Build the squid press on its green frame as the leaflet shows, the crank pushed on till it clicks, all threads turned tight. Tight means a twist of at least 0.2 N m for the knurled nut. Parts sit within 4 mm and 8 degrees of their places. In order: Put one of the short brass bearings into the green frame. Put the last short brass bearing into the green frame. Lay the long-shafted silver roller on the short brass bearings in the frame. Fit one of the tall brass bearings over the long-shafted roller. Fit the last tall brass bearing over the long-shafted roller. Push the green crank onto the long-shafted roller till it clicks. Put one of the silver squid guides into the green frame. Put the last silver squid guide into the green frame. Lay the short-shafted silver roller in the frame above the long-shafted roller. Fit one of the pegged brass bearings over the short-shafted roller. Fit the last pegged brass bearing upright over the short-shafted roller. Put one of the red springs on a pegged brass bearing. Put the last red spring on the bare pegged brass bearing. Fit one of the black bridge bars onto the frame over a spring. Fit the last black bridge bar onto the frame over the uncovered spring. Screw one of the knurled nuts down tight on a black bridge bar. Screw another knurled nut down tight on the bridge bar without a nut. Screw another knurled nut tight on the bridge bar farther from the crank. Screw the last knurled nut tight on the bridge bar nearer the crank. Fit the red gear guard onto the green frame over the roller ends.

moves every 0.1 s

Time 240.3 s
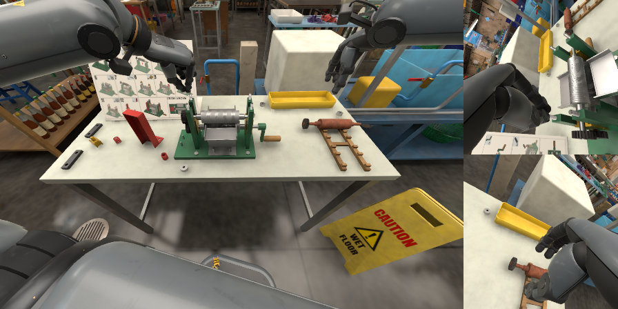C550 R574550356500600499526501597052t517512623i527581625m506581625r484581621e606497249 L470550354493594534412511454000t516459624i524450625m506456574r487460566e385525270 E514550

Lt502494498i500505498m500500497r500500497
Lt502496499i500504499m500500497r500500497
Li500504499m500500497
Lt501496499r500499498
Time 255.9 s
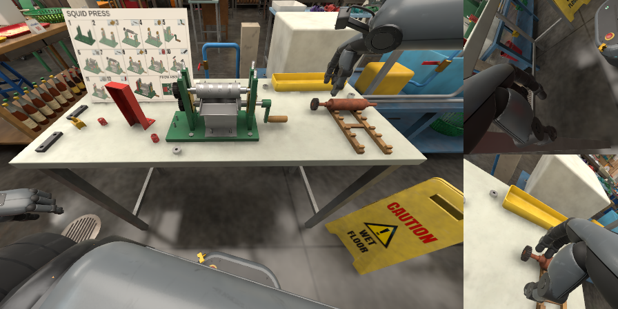C550 R573551356500600499526501597052t517512623i527581625m506581625r484581621e607497249 L362617290493598518408501460029t517485624i526423625m506456575r487460567e397587211 E514550

R500521499e500521500 L500520500e500520500
R500520500e500521500 L500520500e500521500
R500518500e499520500 L500518500e500520500
R500515500e499519499 L500514500e499519500
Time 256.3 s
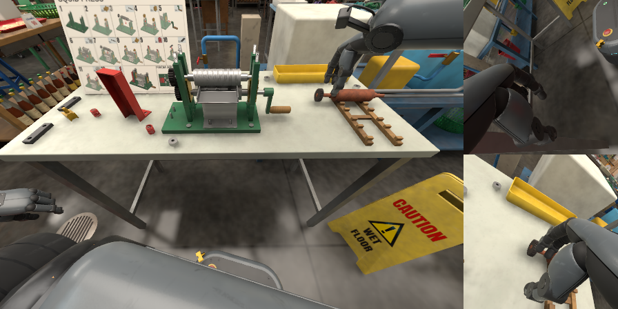C550 R573551356500600499526501597052t517512623i527581625m506581625r484581621e607496249 L362616290493598518408501460029t517485624i526423625m506456575r487460567e397586211 E514550

R500508500e499512499 L500508500e499512500
hold
hold
L500501499
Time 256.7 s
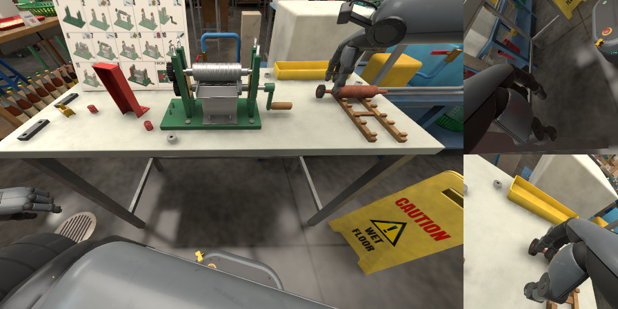C550 R573550356500600499526501597052t517512623i527581625m506581625r484581621e606497249 L361615290493598518408501460029t517485624i526423625m506456575r487460567e397587211 E514550

hold
hold
L508506498497502499500
L518513495494504498500
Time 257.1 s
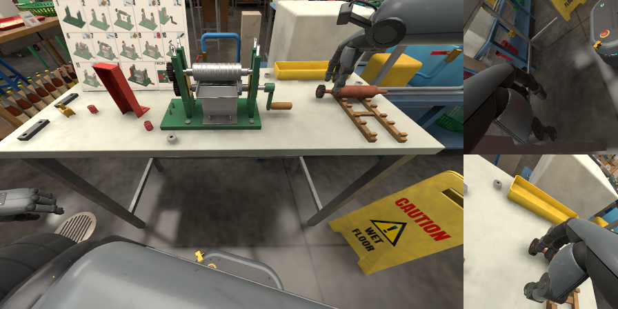C550 R573550356500600499526501597052t517512623i527581625m506581625r484581621e607497249 L364617289494599515407500462029t517485624i526423625m506456575r487460567e397587210 E514550

L528521492491506497500
L536526489488508496500
L540530488487510496500
L542531488486510496500
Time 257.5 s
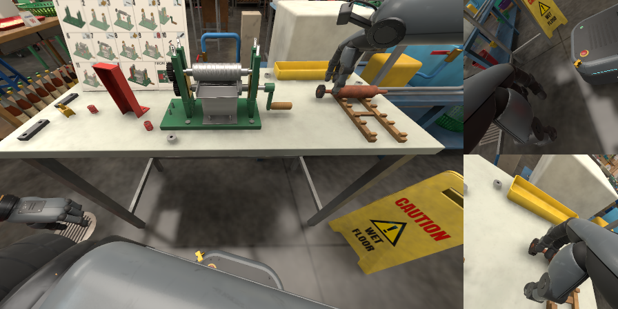C550 R573550356500600499526501597052t517512623i527581625m506581625r484581621e606497249 L377627285499600501404499472029t517485624i526423625m506456575r487460567e399588208 E514550

L543531488485510496500
L544531488485510497500
L545531489485511497500e497500503
L546531491485511498500e488492508
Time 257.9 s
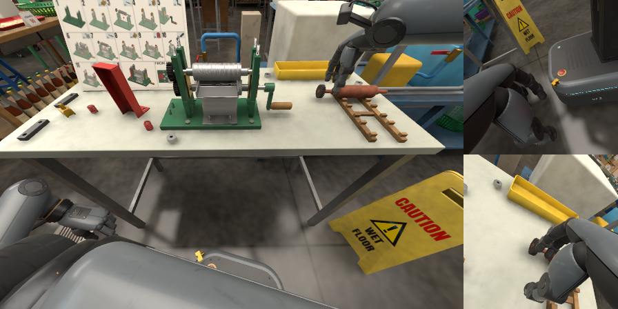C550 R573550356500600499526501597052t517512623i527581625m506581625r484581621e606497249 L396640279502598478401499488029t517485624i526423625m506456575r487460567e400588208 E514550

L546530494485510499500e486494514
L547529495486510499500
L548527498489512501500e488504525
L550527499492515502500e485502530
